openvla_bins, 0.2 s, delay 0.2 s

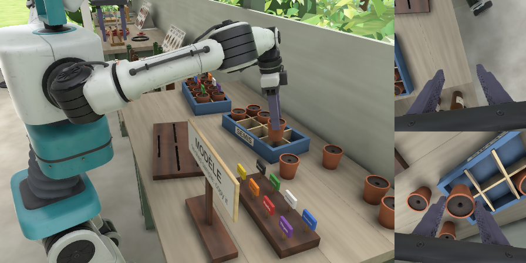R 252 -32 950, 22 88 42, 30 -47 83, 57. L -322 -368 1170, 2 88 48, -98 12 -18, 65. Base. Camera 563, -2 -87 -49

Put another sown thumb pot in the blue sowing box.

128 140 136 128 128 128 93 128 128 128 128 128 128 129 128 128 128
